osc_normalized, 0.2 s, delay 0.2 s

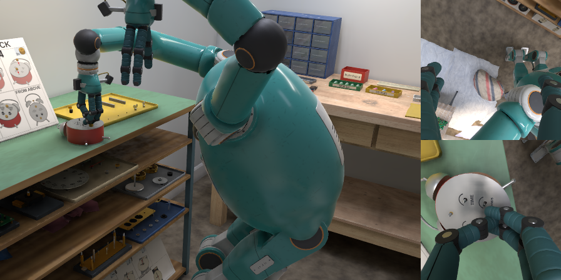R 493 -19 70, 1 -1 -100, -81 58 -1, 0, tips 0 2 139, 12 0 143, -12 -2 142. L 248 362 328, 0 0 -100, 0 -100 0, 126, tips 0 75 145, 12 -74 147, -12 -74 147. Base. Camera 14 1334 559, 8 -93 -36, -99 -11 6

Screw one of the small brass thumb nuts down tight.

[-0.006, 0.004, 0.012, 0.000, 0.000, 0.000, 1.00, 0.000, 0.000, 0.000, 0.000, 0.000, 0.000, 0.000, 0.000, 0.000, 0.000, 0.000, 0.000, 0.000, 0.000, 0.000, -1.00, 0.000, 0.000, 0.000, 0.000, 0.000, 0.000, 0.000, 0.000, 0.000, 0.000, 0.000, 0.000]
